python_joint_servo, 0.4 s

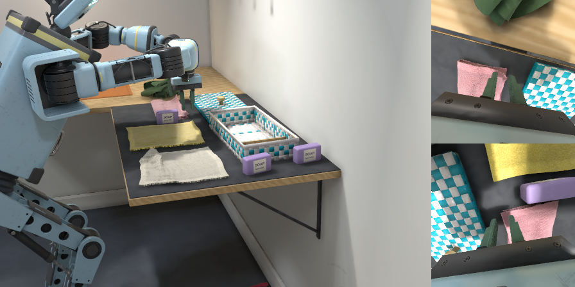R joints 127 3 -98 64 96 -85 -16, 591 12 45, 0 0 -100, -97 24 0, 25. L joints 134 31 -108 70 -77 81 -67, 638 236 49, 0 0 -100, 97 -24 0, 25. Torso joints 305. Base. Camera -241 -1791 590, 44 83 -33, 88 -48 -4
right.servo_j([2.222, 0.055, -1.703, 1.124, 1.682, -1.479, -0.273])
right.gripper.move(0.025)
left.servo_j([2.330, 0.534, -1.892, 1.227, -1.349, 1.406, -1.162])
left.gripper.move(0.025)
torso.move(0.305)
base.move(0.000, 0.000, 0.000)

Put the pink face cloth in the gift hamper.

right.servo_j([2.250, 0.056, -1.691, 1.175, 1.698, -1.498, -0.224])
right.gripper.move(0.049)
left.servo_j([2.374, 0.539, -1.916, 1.268, -1.318, 1.414, -1.137])
left.gripper.move(0.048)
torso.move(0.308)
